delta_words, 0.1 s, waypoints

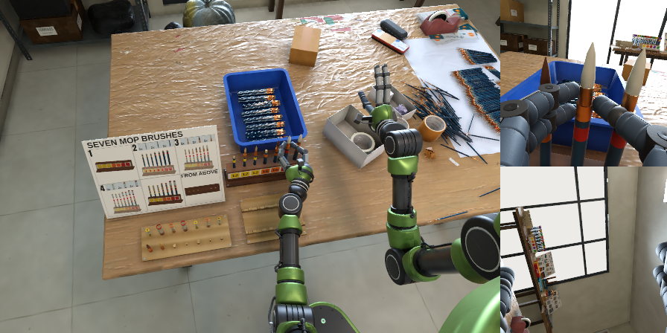R 393 753 764, -17 -26 95, 4 -97 -25, 126, tips 0 -75 146, 12 74 147, -12 74 147. L 164 978 679, -27 1 96, 96 -2 27, 13, tips 0 17 145, 12 -12 147, -12 -14 147. Base. Camera 1912, 3 85 52, 100 -3 0

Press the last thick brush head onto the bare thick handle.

R up 1 near 1 tipaway 0t500500500i500500500m500500500 L right 1 up 3 open 3t500502499i500497499m500499500 B501499500
